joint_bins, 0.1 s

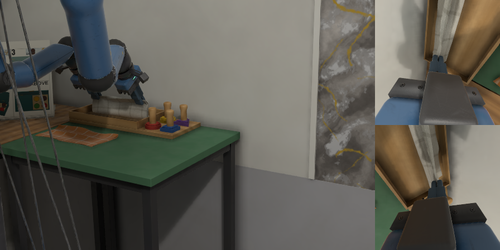R joints -31 23 76 -17 -70 -57, 627 41 890, 55 1 -83, 83 0 55, 3. L joints 2 11 93 1 -71 -93, 625 235 888, 55 0 -84, -84 0 -55, 2. Torso joints 718. Base. Camera -964 -1186 1360, 81 53 -27, 54 -84 -2

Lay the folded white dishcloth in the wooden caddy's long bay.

126 121 132 126 133 132 15 128 121 130 128 135 128 0 128 128 128 128
